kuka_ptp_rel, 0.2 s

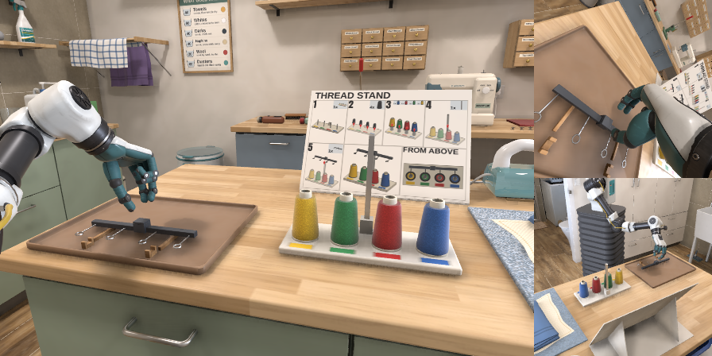R joints 32 -2 75 -33 -80 23, 572 -306 78, -14 -24 -96, 86 -50 0, 37, tips 15 21 124, 24 73 125, 6 73 125, -10 40 66, -21 39 60. Torso joints 436. Base. Camera -147 -407 317, 94 -22 -28, -23 -97 -2

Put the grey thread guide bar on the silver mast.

PTP_REL {A1 -0.03, A2 -0.50, A3 -0.10, A4 0.16, A5 0.26, A6 0.51}
